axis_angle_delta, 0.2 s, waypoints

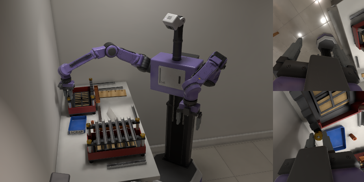R 517 -604 1036, 0 1 -100, -45 89 1, 25. L 601 302 1162, 0 0 -100, 0 -100 0, 94. Base. Camera 1759 678 1975, -76 -45 -46, -50 86 -1

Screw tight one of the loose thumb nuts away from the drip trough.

right position: 0.1 -0.1 0.0; rotation: 0.00 0.00 1.00 9.0; gripper: 4.0
left position: 0.0 0.0 0.0
base: 0.0 0.0 0.0
